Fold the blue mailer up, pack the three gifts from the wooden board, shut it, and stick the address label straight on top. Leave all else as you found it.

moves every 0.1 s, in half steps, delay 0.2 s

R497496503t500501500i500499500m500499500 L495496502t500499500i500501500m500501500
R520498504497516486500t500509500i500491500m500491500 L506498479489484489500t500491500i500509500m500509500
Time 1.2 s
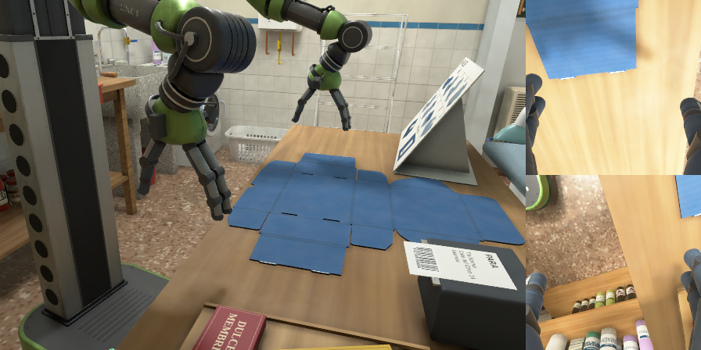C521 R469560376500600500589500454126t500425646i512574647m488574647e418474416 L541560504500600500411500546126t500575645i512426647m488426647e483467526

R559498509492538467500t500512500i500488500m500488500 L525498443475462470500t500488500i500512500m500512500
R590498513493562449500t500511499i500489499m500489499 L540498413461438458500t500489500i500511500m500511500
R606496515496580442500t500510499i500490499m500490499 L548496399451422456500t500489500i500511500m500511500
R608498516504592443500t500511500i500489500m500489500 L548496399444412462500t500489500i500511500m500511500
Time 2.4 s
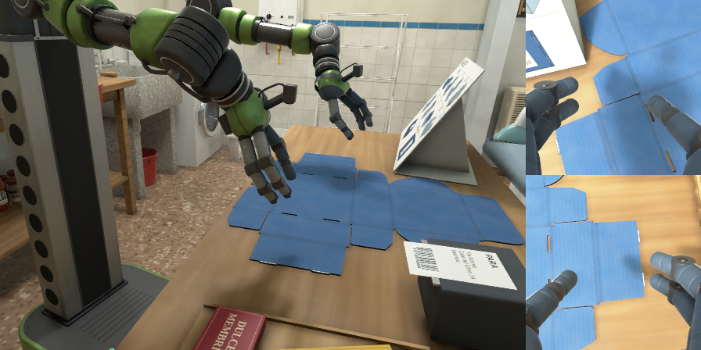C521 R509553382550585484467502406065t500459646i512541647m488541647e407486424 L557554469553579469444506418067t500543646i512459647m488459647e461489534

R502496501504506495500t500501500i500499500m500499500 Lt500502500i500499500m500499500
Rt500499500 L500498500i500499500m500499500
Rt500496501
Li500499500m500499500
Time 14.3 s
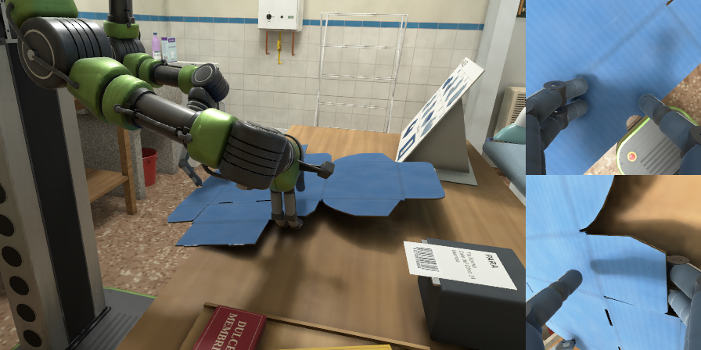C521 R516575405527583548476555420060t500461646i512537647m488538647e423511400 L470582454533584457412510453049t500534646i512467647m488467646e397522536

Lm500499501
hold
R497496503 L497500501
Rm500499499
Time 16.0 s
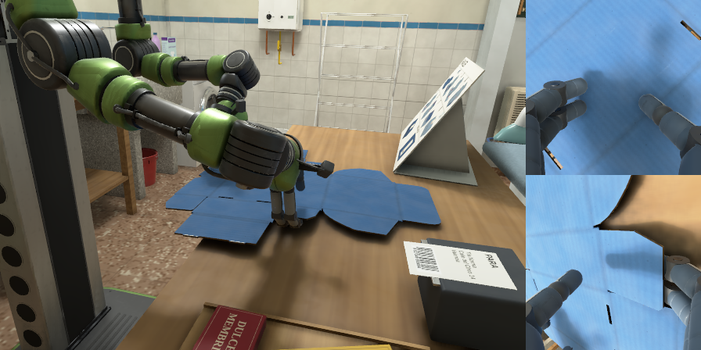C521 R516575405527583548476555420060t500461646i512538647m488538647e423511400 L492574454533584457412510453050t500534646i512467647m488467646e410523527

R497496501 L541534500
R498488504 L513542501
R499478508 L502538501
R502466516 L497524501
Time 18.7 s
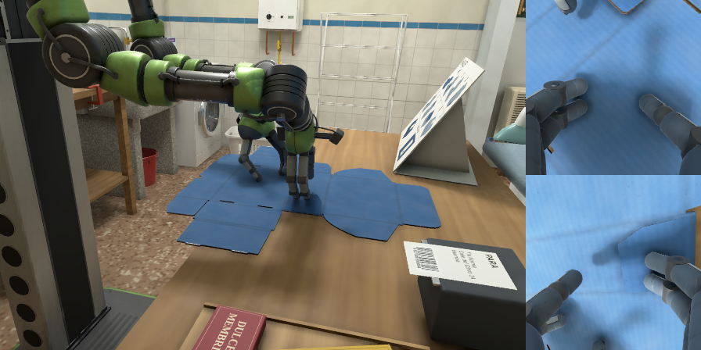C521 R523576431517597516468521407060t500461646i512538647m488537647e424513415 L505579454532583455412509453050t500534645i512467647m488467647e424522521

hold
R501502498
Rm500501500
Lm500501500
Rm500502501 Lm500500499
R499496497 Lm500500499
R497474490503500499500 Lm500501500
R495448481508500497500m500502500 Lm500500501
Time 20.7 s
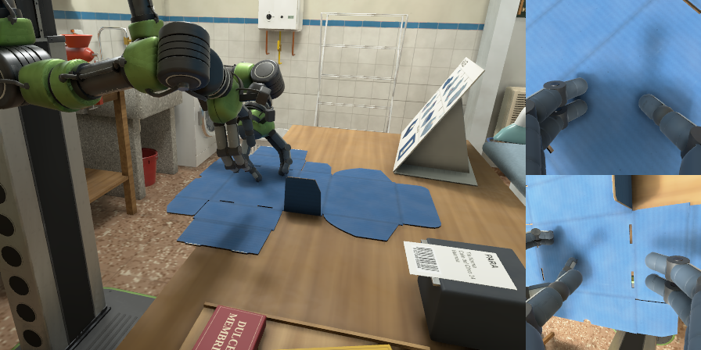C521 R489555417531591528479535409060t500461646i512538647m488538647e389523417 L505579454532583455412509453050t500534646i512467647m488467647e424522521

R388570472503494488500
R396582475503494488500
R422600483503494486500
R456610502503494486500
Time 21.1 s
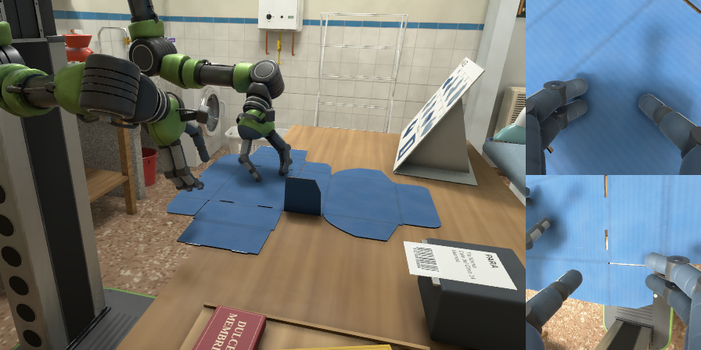C521 R468564412538587531486538409060t500461646i512538647m488538647e372523426 L505579454532583455412509453050t500534645i512467647m488467647e424522521

R492584540
R514542573
R516498567503498499500 Lm500499501
R508470538505498498500
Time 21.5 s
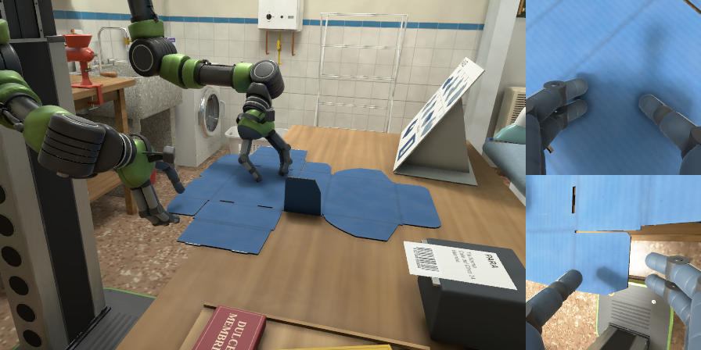C521 R458581412544583534492541409060t500461646i512538647m488538647e368522431 L505579454533583455412509453050t500534645i512467647m488467647e424522521

R503452514505498498500
R503446510
R504446517
R507450525 Lt500505502
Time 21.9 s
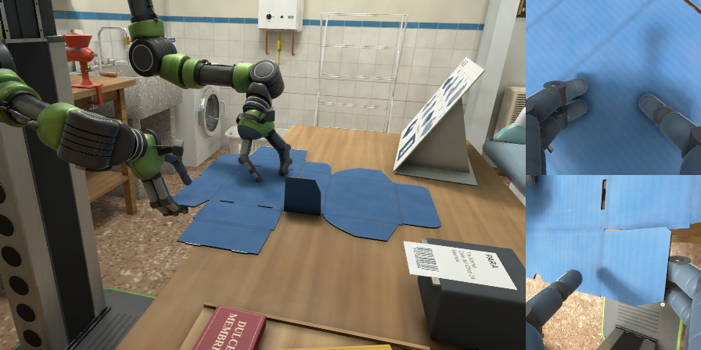C521 R460578421545582536493543410061t500461646i512539647m488538647e364521431 L505579454533583455412509453050t500534645i512467647m488467647e424522521

R512458535495502502500
R515466543488504502500i500498500
R516478552486506503500 Lt500506501
R513490557486506503500i500497500 Lm500499500
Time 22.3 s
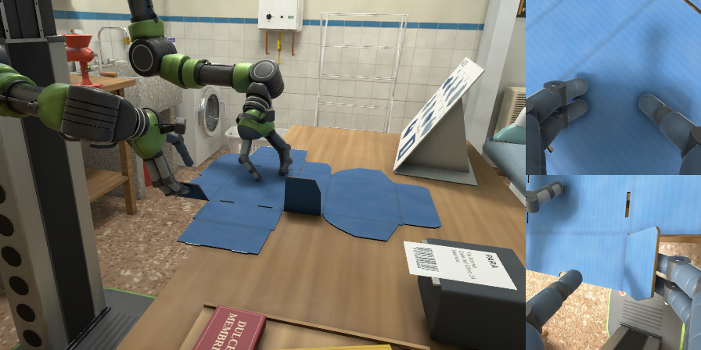C521 R461569425544582536493543410061t500461646i512539647m488538647e361520432 L505579454533583455412509453049t500534646i512467647m488467647e424522521

R511504558486506503500
R508518559486506503500 Lm500498500
R506530554486506503500
R509536547488506504500i500500499
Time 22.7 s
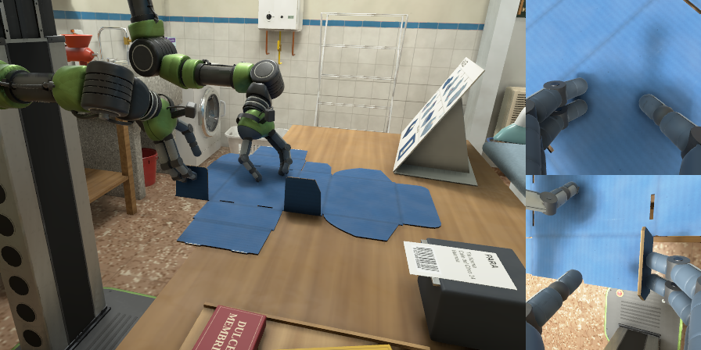C521 R463567434543586526489534407060t500461646i512538647m488539647e355519428 L505579454533583455412509453050t500534645i512467647m488467647e424522521

R510542539488506504500i500501500m500498500
R513544531490506504500
R514544523490504503500
R513538516493504501500
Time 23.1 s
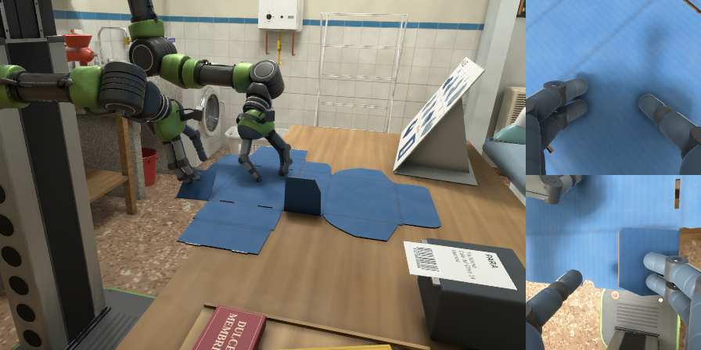C521 R465573443542589517485525404060t500461646i512537646m488539647e353519422 L505579454532583455412509453050t500534645i512467647m488467646e424522521

R510526508496502500500m500498500 Lt500507502
Rm500497500
R504508502
Rm500495500 L497522501
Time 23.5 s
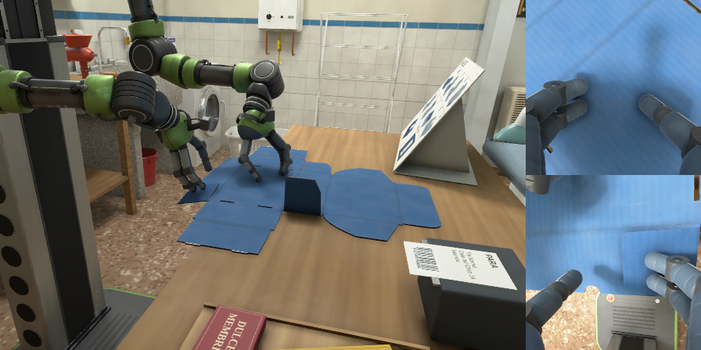C521 R466579446541591511482519404061t500461646i512538647m488540646e356520419 L505579454532583455412509453050t500534645i512467647m488467646e424522521

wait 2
Rm500494500
Lt500508501
hold
Rm500494501
hold
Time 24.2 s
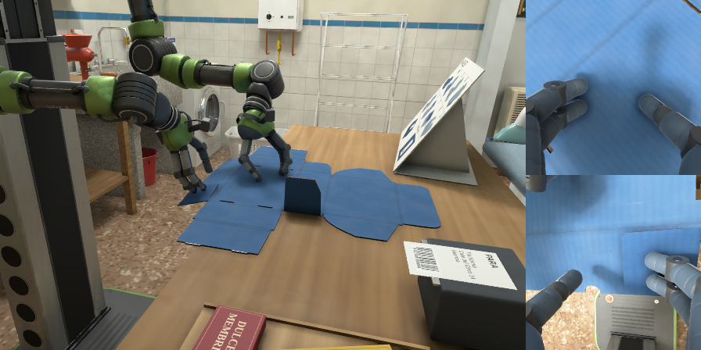C521 R467579446541591510482519403061t500461646i512538647m488539646e356520419 L505579454532583455412509453050t500534646i512467647m488467646e424522521

R502498501m500494501 L499514502504496502500
R500468496504496500500 L517480511494480519500
R496432490510494497500m500494500 L540444523484462539500t500512501i500496500m500494501
R494410472510494496500m500496500 L569438552476450553500t500506500i500495500m500492501
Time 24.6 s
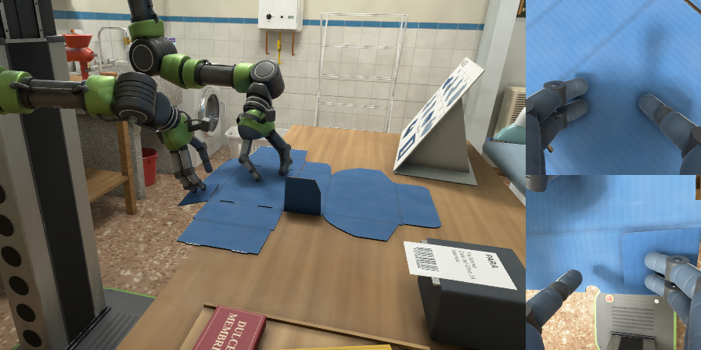C521 R467579446541591510482519403060t500461646i512538647m488538647e356520419 L506579454532584456413508452051t500535646i512467647m488467646e424522521

R494406461510496497500m500499500 L588456581474446559500t500499499m500496500
R495410465503498499500m500503500 L597482602478444560500t500496499
R499420487496496500500t500504500i500496500m500499500 L601492608480444561500t500496499m500501499
R509452532486476492500i500497499m500497499 L603496609483446562500i500499500
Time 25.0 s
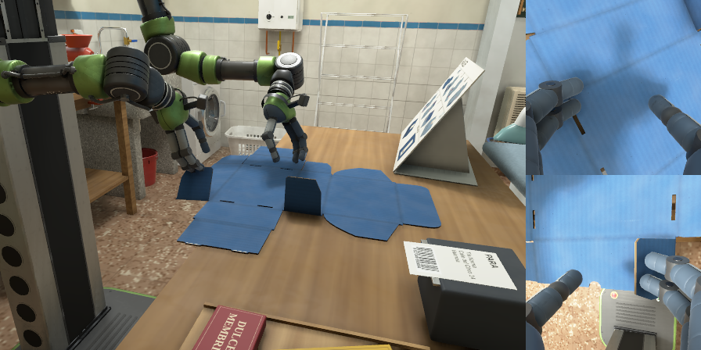C521 R466564441542589517485525404058t500461646i512538647m488533647e354519422 L518571464518586452434475430063t500542646i512463647m488461647e433520521

R517492570476450484500t500510498i500493499m500491498 L598496603487448559500
R518538583472432478500t500516496i500488498m500487497 L567496573493464543500
R514570573469426476500t500500501i500499500m500502500
R505596545469424475500t500495502i500502501
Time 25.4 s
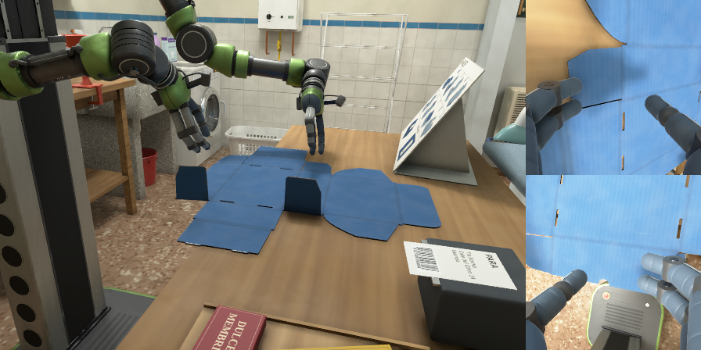C521 R468557447544588516504515401045t500468645i512533646m488529646e357520421 L536570482502584446474449418060t500540645i512462647m488462646e453512526

R498604521471430475500t500492502m500508502
R496588505479450483500
R496564498 L497502497
R500544500 L498518495498500499500
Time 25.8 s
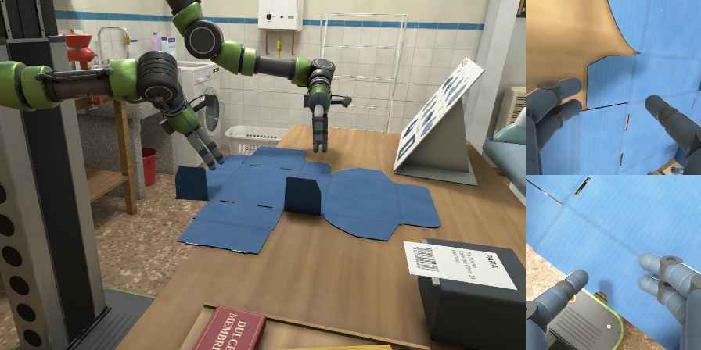C521 R470574455549585520547493412048t500467646i512532647m488532646e364522419 L538570485500584446480447417060t500540645i512462647m488462646e458510528

R500536500 L497534492496500500500
R498524499 L492530477
L488516461
L484502448
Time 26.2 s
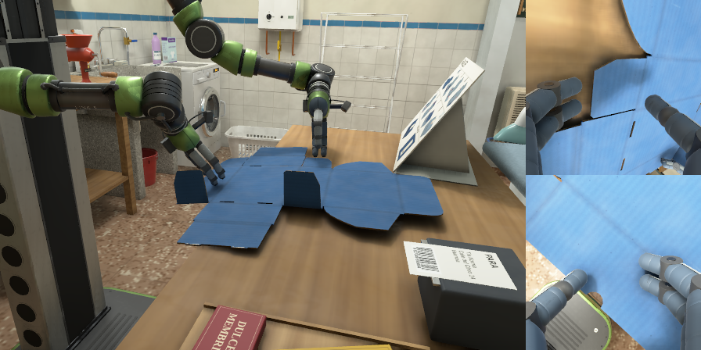C521 R470582455550584520552490416050t500466646i512532647m488533647e366522419 L537574484500584445480446418060t500539645i512462647m488462646e459509528

L484498448
L489498463
hold
hold
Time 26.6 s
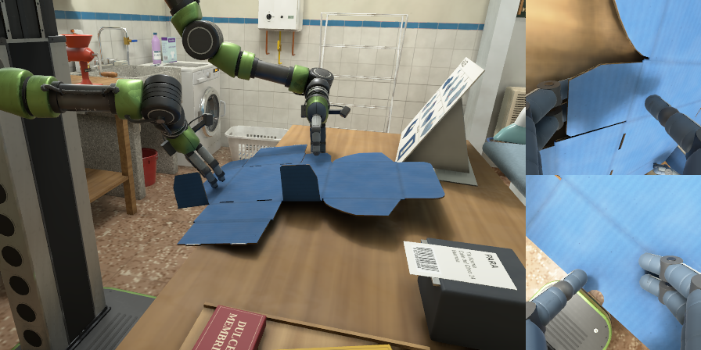C521 R470583455550584520552490415050t500466646i512532647m488533647e366522419 L535575475500584445480446418060t500539645i512462647m488462646e457510525

hold
R512466498
R527438492
R554440473
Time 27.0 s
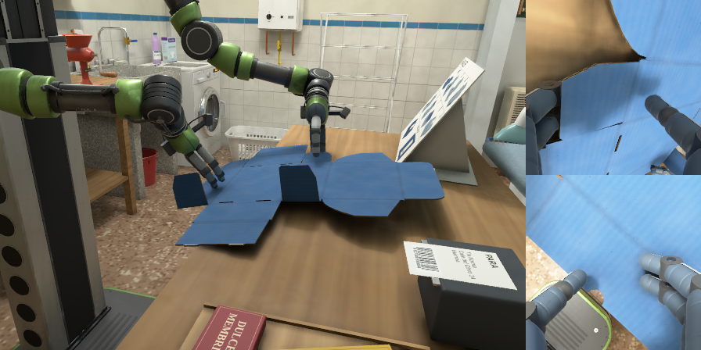C521 R470583455549585520552490415050t500466646i512532647m488533647e366522419 L535575474500583445480446418061t500539645i512462647m488462646e457510524

R576466456
R592488445
R598496441 L498498499
R598498441
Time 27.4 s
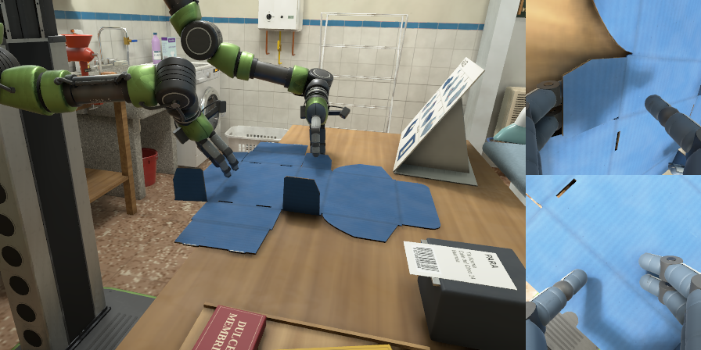C521 R480574449549584521552490415050t500466646i512532647m488533647e373523420 L535575474500583445480446418061t500539645i512462647m488462646e457510524

R593498443
R564516459
R535534478 L496496500
R511544494 L496488498
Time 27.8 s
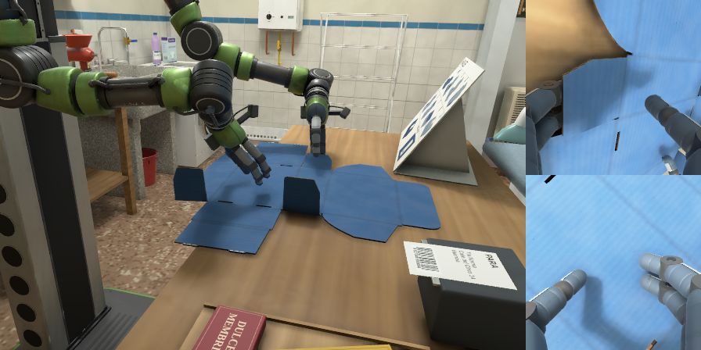C521 R497574439549584521553490415050t500466646i512532647m488533647e391523420 L535575474500583445480446418061t500539645i512462647m488462646e457510524

R503536499 L494478493
R498524499 L493466484
L493458475503500499500i500501500
R496522498 L492460462509498499500
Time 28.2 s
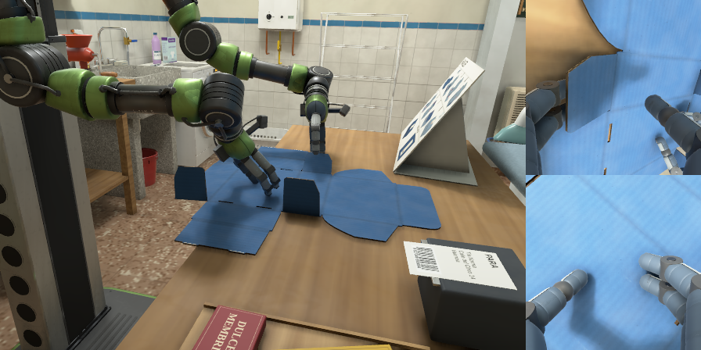C521 R500579437550584521553490416049t500466645i512532647m488533647e396522419 L535572474500583445480446418061t500539645i512461647m488462646e456510524

L491466453516498498500
L489476443520498498500i500502500
R496522498 L486488440521498496500
L486500438521498496500m500502501
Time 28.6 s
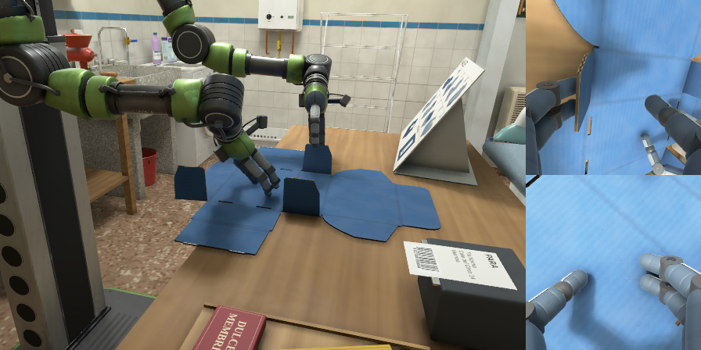C521 R500579437550584522553491416049t500466645i512532647m488533646e397522419 L533566467501587450480451415062t500539645i512461647m488461646e452512522

Rt500499502 L486510440521498496500
L488520445520498498500i500500499
L487526452519498497500i500499500m500502500
L491532459519498497500i500499500m500502500
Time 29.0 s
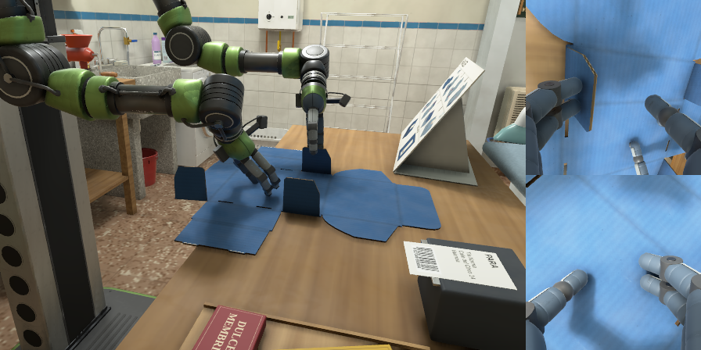C521 R500579437550584522553491416049t500466645i512532647m488533646e397522419 L530566457504593462480464409061t500539645i512463647m488461647e449513517

L492536467517498496500
L493536474514498497500
L495532481512498496500m500502499
Rt500498501 L498522488
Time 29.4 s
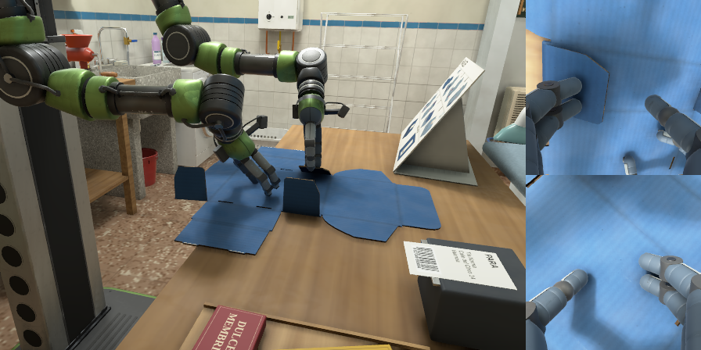C521 R500579437550584522553491416049t500466645i512532647m488533646e397522419 L529572450506596473481475405061t500539645i512462646m488462647e449513512

hold
L500504500
hold
hold
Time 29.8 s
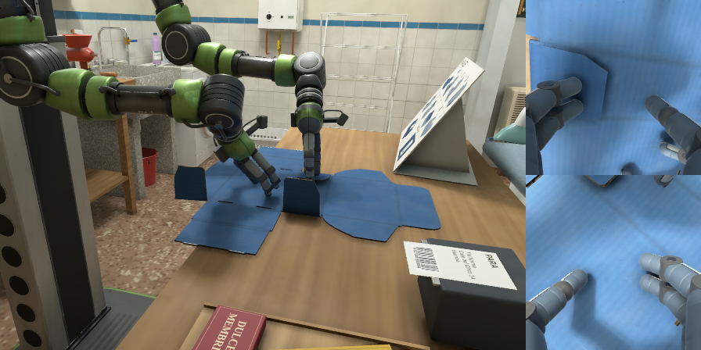C521 R500579437550584522553491416050t500466645i512532647m488533646e397522419 L528576448507597477481479404060t500539645i512462646m488463646e449512510

Lm500499500
Lm500499501
hold
Lm500498501
Rt500498502
hold
L500496500m500497500
L501474507497500501500
Rt500498501 L505448519493500501500
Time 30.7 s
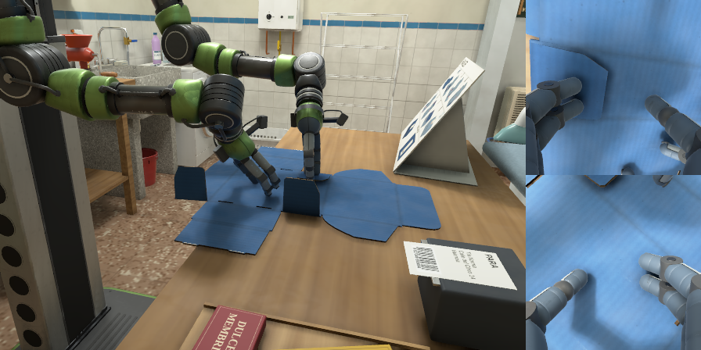C521 R500579437550584523553492416049t500466646i512532647m488533647e397522419 L528576448507597477481479404060t500539645i512462646m488463647e449512511

L510430534490500503500m500498500
Rm500501501 L507424546488502502500
L485418557488504497500m500501500
L457420562490506494500
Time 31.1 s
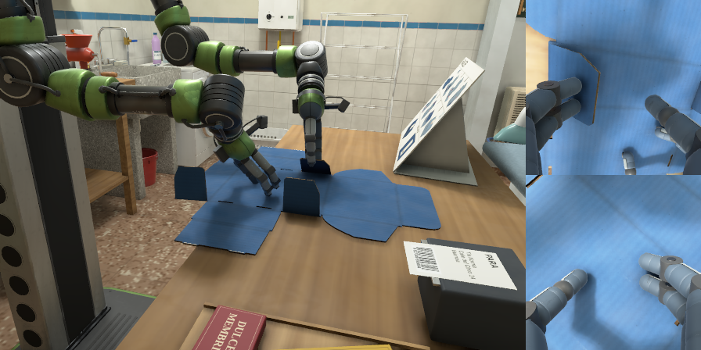C521 R500579437549584523553492416050t500466646i512532647m488533647e397522419 L529567452506596474481475405061t500539645i512462646m488461647e448513513

L426444571490506492500
L407474581490506492500
L398500586489506491500
L395510587489506491500
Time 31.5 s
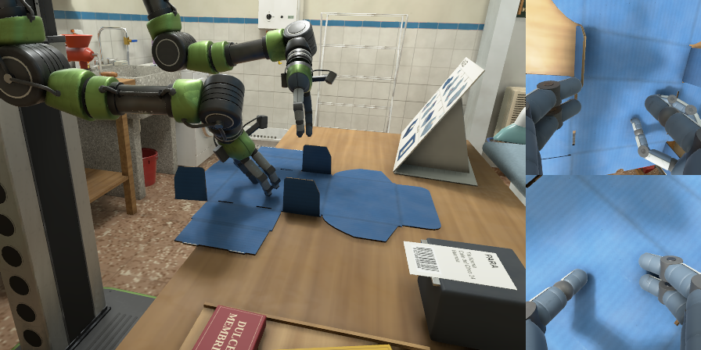C521 R500579437550584522553491416050t500466646i512532647m488533647e397522419 L521554464509594467477470407061t500539645i512462646m488461647e440517519

L397518588489508489500
L400526587491508490500
L405542584491506490500
L410558582490506492500
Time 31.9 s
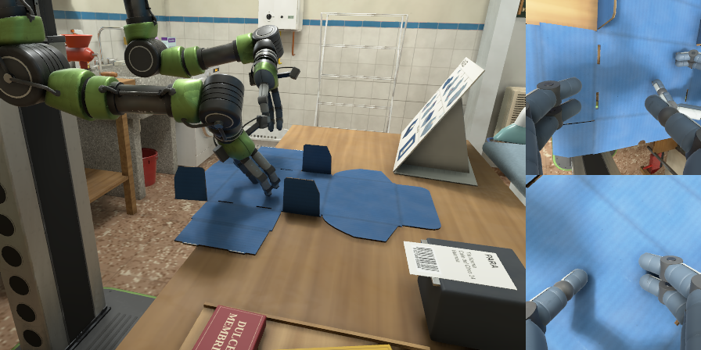C521 R500579437550584522553491416049t500466646i512532647m488533647e397522419 L503556480514591460472465411061t500539645i512462646m488461647e418523526

Rm500501500 L416572580491506490500
Rt500498500 L423582572489506489500
L441600549491506490500
Rm500501500 L462610519491506490500
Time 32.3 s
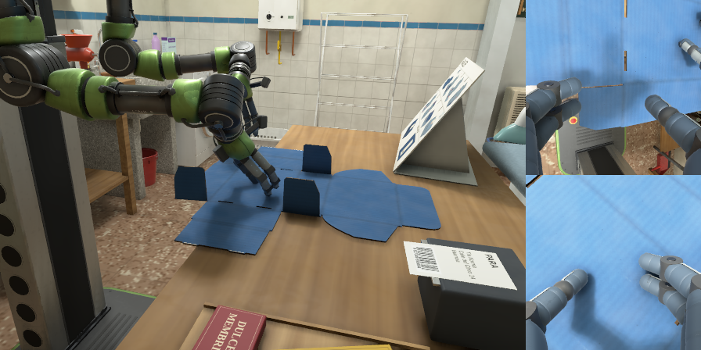C521 R500579437550584522553491415049t500466646i512532647m488533647e397522419 L488566494519587454466462414061t500539645i512462646m488461647e400523526

L472584469
L475542429
Rt500497502 L480498433497502501500
L487470462495502502500
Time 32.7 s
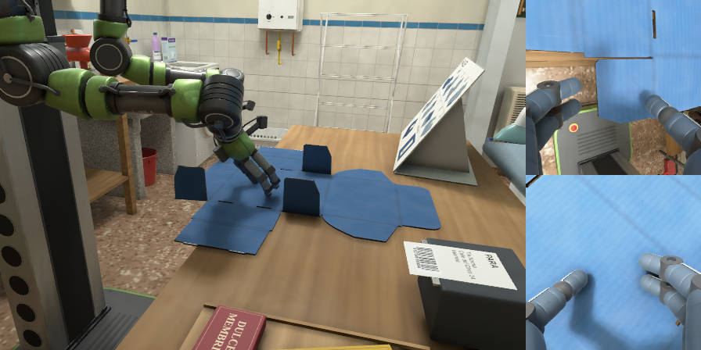C521 R500579437550584522553491415050t500466645i512532647m488533646e397522419 L480582496522583449461459417061t500539645i512462646m488461647e394522524

Rm500501501 L497454486
L500446489i500501500
L498446484
L495450474i500502500
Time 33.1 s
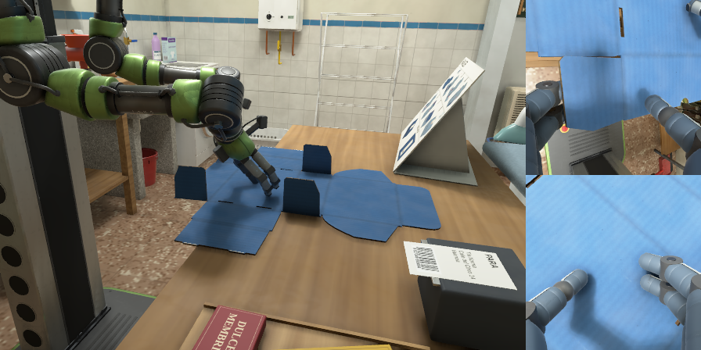C521 R500579437550584522553491415049t500466645i512532647m488533646e397522419 L478577489521582447461457419061t500539645i512461647m488461647e390521526

L492458462505498498500
L491466453510496496500
L487476447513494495500
L484490444515494495500i500503500
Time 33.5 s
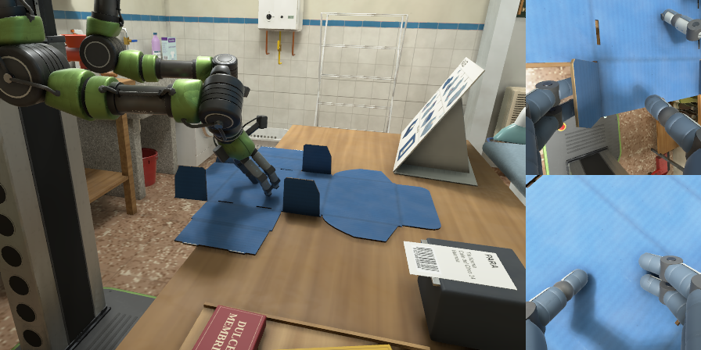C521 R500579437550584522553491415049t500466645i512532647m488533647e397522419 L477568484521583448461459418062t500539645i512461647m488461647e387521527

L480504444514494497500
L477518445514494497500i500503500
Rt500496502 L479530450512494496500
L485536453512494496500i500501500m500501500
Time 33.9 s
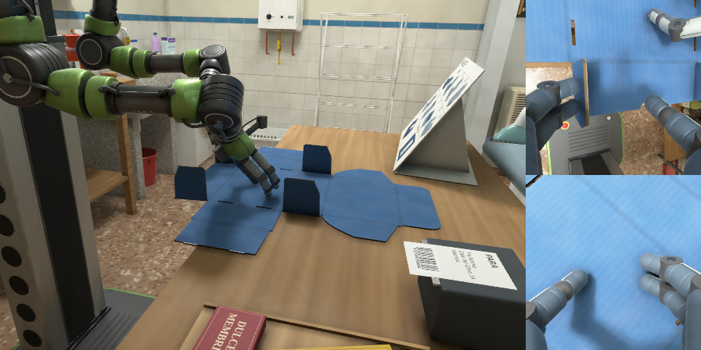C521 R500579437550584522553491415049t500466645i512532647m488533647e397522419 L474567474525587457464468413061t500539645i512462647m488461647e383519532

L491542459512494496500i500499500
Rt500496501 L497546466510496496500m500502500
L500544474510496497500
L504540480507496499500
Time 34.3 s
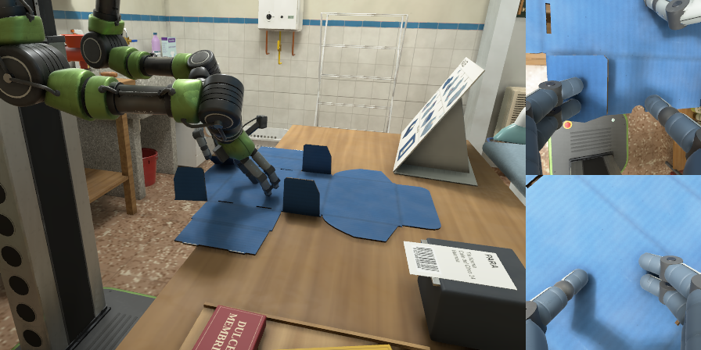C521 R500579437550584522553491415049t500466646i512532647m488533647e397522419 L471573467529590466466476409061t500539645i512463647m488461647e384519539

Rt500496501 L505526487505498498500
Lm500502500
hold
hold
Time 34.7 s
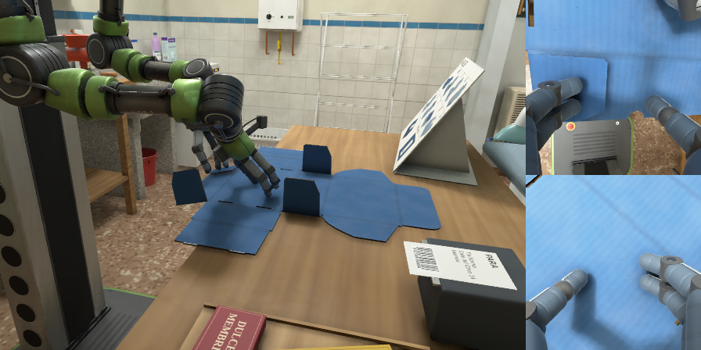C521 R500579437550584522553491415049t500466646i512532647m488533647e397522419 L471579464531591471468481407061t500539645i512463647m488461646e387520540

Lm500503500
hold
Rt500495501 Lm500504501
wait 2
L502468505495502502500
L504432512490506503500m500504500
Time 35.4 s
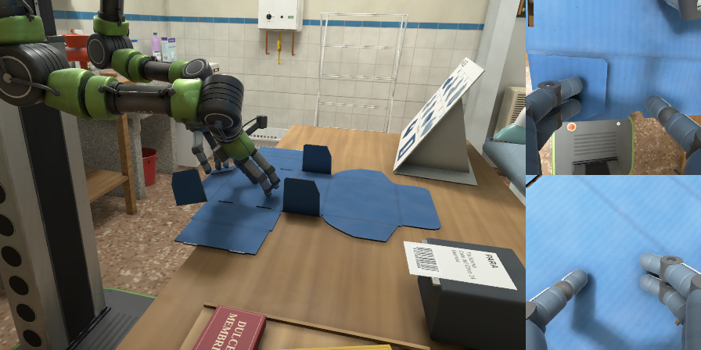C521 R500579437550584522553491415049t500466645i512532647m488533647e397522419 L471579464531591471468482407061t500539645i512462647m488461647e387520540

L511408526488506504500m500504500
L515408537491508501500t500496500i500504500m500506500
L497420533503518486500t500488500i500512500m500512500
L473438524518530466500t500488500i500512500m500513500
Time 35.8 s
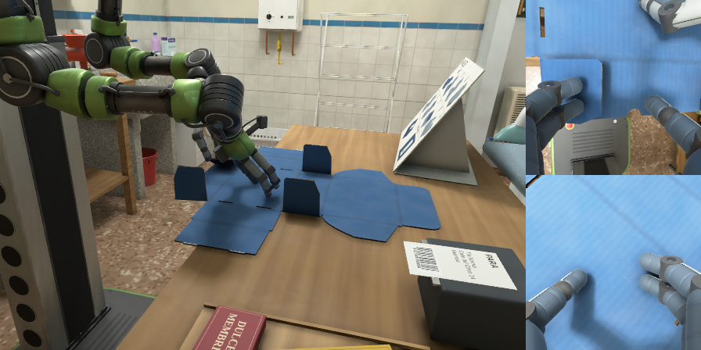C521 R500579437550584522553491415050t500466645i512532647m488533647e397522419 L472570466529590467466477409059t500539645i512462647m488464647e385519539

L453476515534544449500t500488500i500512500m500511500
L448510516544552440500t500495500i500506500
L450536516552556437500t500495500i500505500
L457548515556556437500t500499499i500502499m500502499
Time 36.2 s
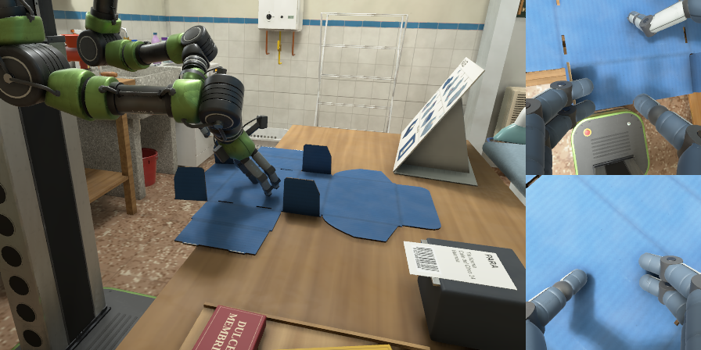C521 R500579437550584522553491415050t500465645i512532647m488532647e397522419 L469559471538587469449491414035t500527645i512474647m488477647e380517542

L469558513562554439500t500493498i500506498m500506498
L481564510565552440500t500499500i500502500m500502500
Rt500496502 L496566505571548443500t500495499i500504499m500504499
Rm500502501 L504568502572542445500t500501501i500499501m500497501
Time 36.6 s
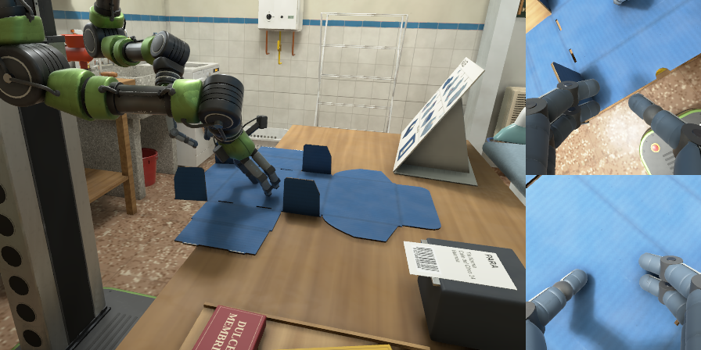C521 R500579437550584522553491415050t500466645i512532647m488533647e397522419 L461566474562576479430541441025t500522644i512479646m488481646e379513557

L512574498567534452500
Rm500502500 L519576497558526459500
L541556491538516475500
L557524487520508489500
